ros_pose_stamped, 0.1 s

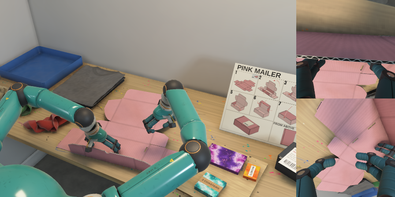R 621 -156 101, 7 33 -94, -81 57 14, 43, tips 0 -31 129, 12 30 130, -12 29 130. L 504 37 21, 37 1 -93, -11 99 -4, 103, tips 0 61 145, 12 -59 146, -12 -59 147. Base. Camera -271 -629 954, 71 41 -57, 47 -88 -4
right_pose: {position: {x: 0.6210, y: -0.1557, z: 0.1015}, orientation: {x: -0.447, y: 0.878, z: 0.132, w: 0.109}}
right_gripper: {position: 0.0434}
right_thumb: {thumb_x: 0.0000, thumb_y: -0.0309, thumb_z: 0.1295}
right_index: {index_x: 0.0115, index_y: 0.0296, index_z: 0.1303}
right_middle: {middle_x: -0.0115, middle_y: 0.0294, middle_z: 0.1304}
left_pose: {position: {x: 0.5041, y: 0.0375, z: 0.0210}, orientation: {x: -0.059, y: 0.981, z: -0.008, w: 0.186}}
left_gripper: {position: 0.1033}
left_thumb: {thumb_x: 0.0000, thumb_y: 0.0610, thumb_z: 0.1454}
left_index: {index_x: 0.0115, index_y: -0.0594, index_z: 0.1464}
left_middle: {middle_x: -0.0115, middle_y: -0.0594, middle_z: 0.1467}
base: {forward: 0.0000, left: 0.0000, turn_left: 0.000}

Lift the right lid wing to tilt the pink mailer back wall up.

right_pose: {position: {x: 0.6744, y: -0.1509, z: 0.0899}, orientation: {x: -0.329, y: 0.919, z: 0.186, w: 0.109}}
right_gripper: {position: 0.0436}
right_thumb: {thumb_x: 0.0000, thumb_y: -0.0309, thumb_z: 0.1299}
right_index: {index_x: 0.0115, index_y: 0.0291, index_z: 0.1304}
right_middle: {middle_x: -0.0115, middle_y: 0.0289, middle_z: 0.1306}
left_pose: {position: {x: 0.5040, y: 0.0376, z: 0.0081}, orientation: {x: -0.058, y: 0.982, z: -0.004, w: 0.181}}
left_gripper: {position: 0.1034}
left_thumb: {thumb_x: 0.0000, thumb_y: 0.0607, thumb_z: 0.1458}
left_index: {index_x: 0.0115, index_y: -0.0595, index_z: 0.1468}
left_middle: {middle_x: -0.0115, middle_y: -0.0592, middle_z: 0.1466}
base: {forward: -0.0001, left: 0.0000, turn_left: 0.000}
